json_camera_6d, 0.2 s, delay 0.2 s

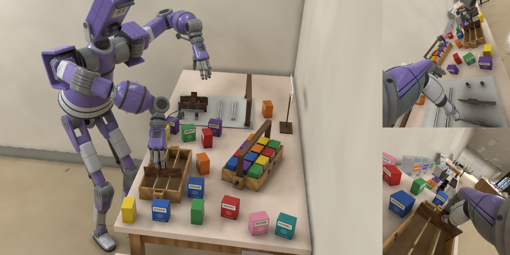R -111 139 1563, 4 93 36, -10 36 -93, 0, tips 16 43 123, 22 56 126, 3 55 126, -10 40 66. L 38 -268 2018, 0 85 53, -38 -49 78, 96, tips 15 12 123, 21 -106 124, 4 -106 125, -13 -107 122. Base. Camera 1064, 0 -85 -53
{"right": {"position": [-0.111, 0.139, 1.563], "rotation": [0.994, 0.001, -0.107, -0.100, 0.360, -0.928], "gripper": 0.000, "thumb": [0.016, 0.043, 0.123], "index": [0.022, 0.056, 0.126], "middle": [0.003, 0.055, 0.126], "ring": [-0.010, 0.040, 0.066]}, "left": {"position": [0.038, -0.268, 2.018], "rotation": [-0.924, 0.205, -0.324, -0.383, -0.490, 0.783], "gripper": 0.096, "thumb": [0.015, 0.012, 0.123], "index": [0.021, -0.106, 0.124], "middle": [0.004, -0.106, 0.125], "ring": [-0.013, -0.107, 0.122]}, "base": [0.000, 0.000, 0.000]}

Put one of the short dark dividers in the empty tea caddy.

{"right": {"position": [-0.112, 0.143, 1.566], "rotation": [0.995, 0.023, -0.092, -0.094, 0.365, -0.926], "gripper": 0.000, "thumb": [0.018, 0.062, 0.114], "index": [0.021, 0.045, 0.121], "middle": [0.004, 0.048, 0.123], "ring": [-0.010, 0.040, 0.066]}, "left": {"position": [0.038, -0.269, 2.018], "rotation": [-0.924, 0.205, -0.324, -0.383, -0.490, 0.783], "gripper": 0.096, "thumb": [0.015, 0.012, 0.123], "index": [0.021, -0.106, 0.124], "middle": [0.004, -0.106, 0.125], "ring": [-0.013, -0.107, 0.122]}, "base": [0.000, 0.000, 0.000]}
